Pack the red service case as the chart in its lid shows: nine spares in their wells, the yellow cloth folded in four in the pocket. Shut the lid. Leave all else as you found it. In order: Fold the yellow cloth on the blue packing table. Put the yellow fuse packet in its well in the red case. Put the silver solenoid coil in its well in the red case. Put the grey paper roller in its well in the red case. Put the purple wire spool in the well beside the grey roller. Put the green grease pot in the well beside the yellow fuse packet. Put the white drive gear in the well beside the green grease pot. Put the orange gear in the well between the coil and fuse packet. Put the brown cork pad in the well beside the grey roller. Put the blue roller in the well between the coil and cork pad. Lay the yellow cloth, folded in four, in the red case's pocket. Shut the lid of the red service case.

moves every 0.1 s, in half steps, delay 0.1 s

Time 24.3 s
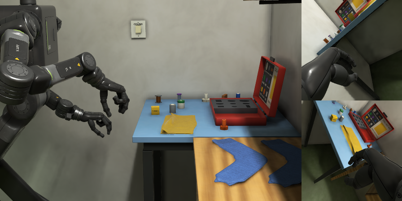C513 R468592624511599503580490559036t515522624i524572625m506572625r490541566l479539560e408549538 L440649728545589504411545491016t515469624i523438625m507437625r490460566l479461559e339574754

L425594506498494513500
L425596506499494510500
L426594507500494512500
L423596507498494513500
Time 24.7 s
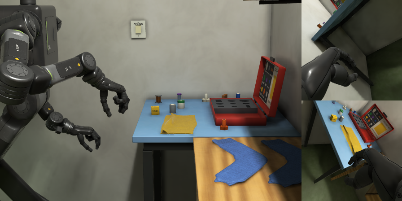C513 R468592624511599503580490559036t515522624i524572625m506572625r490541566l479539560e408549538 L425667729539592505409539487016t515469624i523438625m507437625r490460566l479461559e340575754

L423594507498494513500
L423596507498494513500
L423594507500494512500
L430586505499494510500
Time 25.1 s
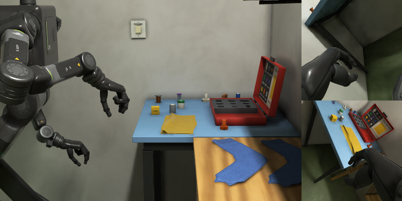C513 R468592624511599503580490559036t515522624i524572625m506572625r490541566l479539560e408549538 L408687731531595506407531483016t515469624i523438625m507437625r490460566l479461559e345580751

L441570506499494510500
L463548503
L480524502
hold
